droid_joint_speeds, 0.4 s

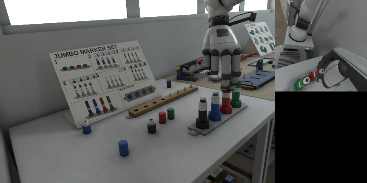R joints 3 17 88 -26 132 169, 489 42 963, -1 0 -100, -76 65 0, 17, tips 22 48 176, 34 85 178, 9 87 178, -14 61 80, -31 59 72. Torso joints 376. Base. Camera 60 553 1167, 87 -37 -32, -42 -90 -10

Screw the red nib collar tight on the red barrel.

[0.00, 0.00, 0.01, 0.01, 0.00, 0.00, 0.84, -0.006, -0.053, 0.015, 0.005, 0.033, 0.008, 0.002, 0.029, 0.011, 0.000, 0.000, 0.000, 0.000, 0.000, 0.000, 0.000, 0.000, 0.000, 0.000]
